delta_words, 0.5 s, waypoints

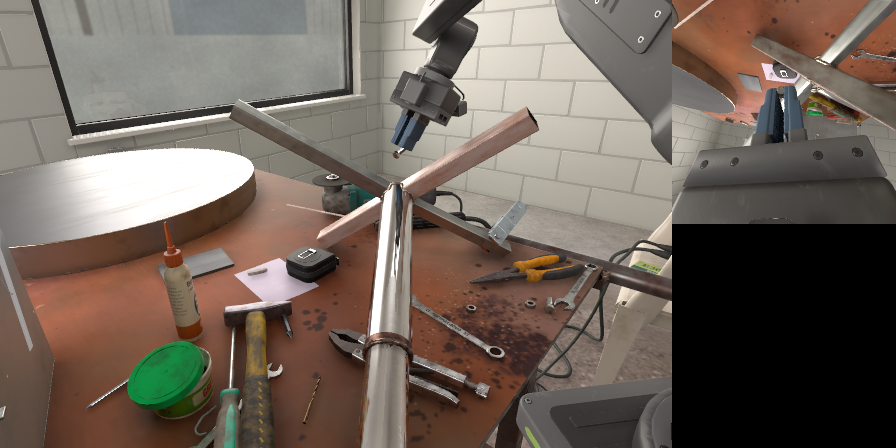R 113 146 687, -45 89 -11, 68 26 -68, 6. Camera 1133, -2 40 92, 100 4 0

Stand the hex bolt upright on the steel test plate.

R left 179 up 74 away 17 tipaway 20 ccw 5 tipright 10 close 6
